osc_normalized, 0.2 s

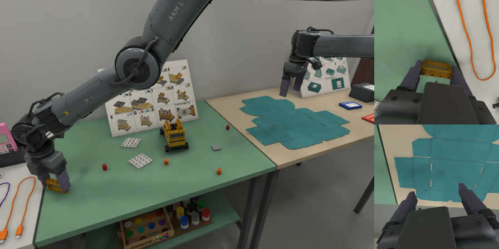R 170 -290 965, 0 0 -100, 0 -100 0, 94. L 373 633 809, 0 0 -100, 79 62 0, 63. Base. Camera -282 600 1332, 69 -51 -51, -60 -80 0

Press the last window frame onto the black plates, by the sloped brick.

[0.000, 0.000, 0.000, 0.000, 0.000, 0.000, -1.00, -0.002, -0.009, 0.092, 0.000, 0.001, -0.013, -0.12, 0.000, 0.000, 0.000]
